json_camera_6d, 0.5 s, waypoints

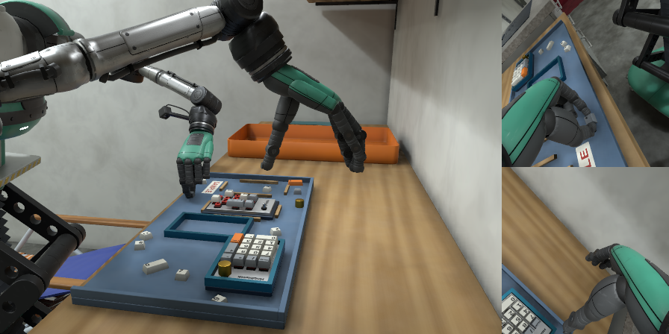R 82 -8 599, 1 96 27, 100 -2 4, 96, tips 15 -12 123, 21 106 124, 4 106 125, -13 107 122, -28 104 102. L -142 55 1009, 0 97 26, 18 -26 95, 4, tips 15 -33 124, 15 -61 126, 6 -43 75, -10 -40 66, -21 -39 60. Base. Camera 347, -1 -96 -27
{"right": {"position": [0.082, -0.008, 0.599], "rotation": [-0.046, -0.265, 0.963, 0.999, -0.017, 0.043], "gripper": 0.096, "thumb": [0.015, -0.012, 0.123], "index": [0.021, 0.106, 0.124], "middle": [0.004, 0.106, 0.125], "ring": [-0.013, 0.107, 0.122], "little": [-0.028, 0.104, 0.102]}, "left": {"position": [-0.142, 0.055, 1.009], "rotation": [-0.983, -0.045, 0.177, 0.183, -0.258, 0.949], "gripper": 0.004, "thumb": [0.015, -0.033, 0.124], "index": [0.015, -0.061, 0.126], "middle": [0.006, -0.043, 0.075], "ring": [-0.010, -0.040, 0.066], "little": [-0.021, -0.039, 0.060]}, "base": [0.000, 0.000, 0.000]}

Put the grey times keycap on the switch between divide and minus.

{"right": {"position": [0.082, -0.008, 0.599], "rotation": [-0.046, -0.265, 0.963, 0.999, -0.017, 0.043], "gripper": 0.096, "thumb": [0.015, -0.012, 0.123], "index": [0.021, 0.106, 0.124], "middle": [0.004, 0.106, 0.125], "ring": [-0.013, 0.107, 0.122], "little": [-0.028, 0.104, 0.102]}, "left": {"position": [-0.139, 0.047, 1.005], "rotation": [-0.988, -0.034, 0.154, 0.157, -0.260, 0.953], "gripper": 0.000, "thumb": [0.016, -0.046, 0.119], "index": [0.018, -0.047, 0.120], "middle": [0.006, -0.043, 0.072], "ring": [-0.010, -0.040, 0.063], "little": [-0.021, -0.039, 0.056]}, "base": [0.000, 0.000, 0.000]}
